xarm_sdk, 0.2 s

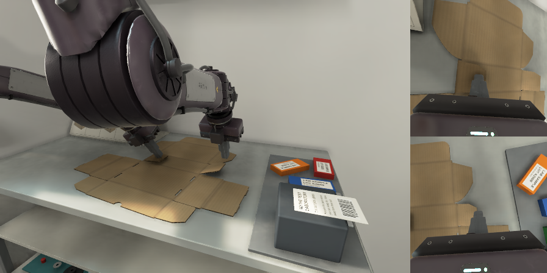R 578 -183 850, 38 1 -93, 3 -100 1, 0. L 569 62 804, 40 -33 -86, 3 -93 37, 0. Base. Camera -5 -414 1123, 84 43 -33, 46 -89 0
right.set_servo_cartesian([577.6, -183.3, 850.4, 179.5, -22.2, 2.1])
right.set_gripper_position(0)
left.set_servo_cartesian([568.9, 61.9, 804.0, 156.4, -20.9, 11.0])
left.set_gripper_position(0)
base.move(0.0, 0.0, 0.0)

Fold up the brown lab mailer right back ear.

right.set_servo_cartesian([578.4, -196.6, 824.2, 179.7, -22.1, 2.0])
right.set_gripper_position(11)
left.set_servo_cartesian([567.5, 61.7, 796.0, 156.7, -20.5, 10.8])
base.move(0.0, -0.2, 0.0)
